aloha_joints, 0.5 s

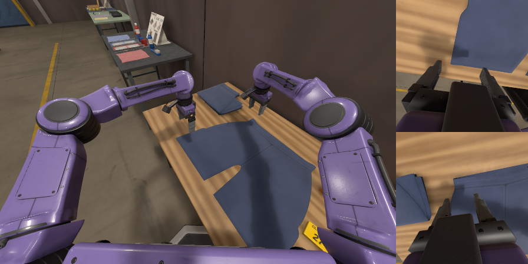R joints 114 12 28 41 -18 -87 94, 697 -296 132, 12 -18 -98, -84 -55 0, 57. L joints 107 17 72 71 -39 -101 24, 583 70 130, 0 0 -100, -84 -55 0, 94. Torso joints 673. Base. Camera 128 2 586, 66 2 -75, 3 -100 0
[1.875, 0.304, 1.251, 1.233, -0.677, -1.759, 0.416, 1.00, 1.989, 0.215, 0.496, 0.723, -0.308, -1.519, 1.634, 0.60, 0.673, 0.000, 0.000, 0.000]

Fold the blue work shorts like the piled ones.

[1.786, 0.303, 1.209, 1.258, -0.795, -1.622, 0.379, 0.61, 1.915, 0.226, 0.471, 0.760, -0.343, -1.385, 1.599, 0.54, 0.672, 0.000, 0.000, 0.000]
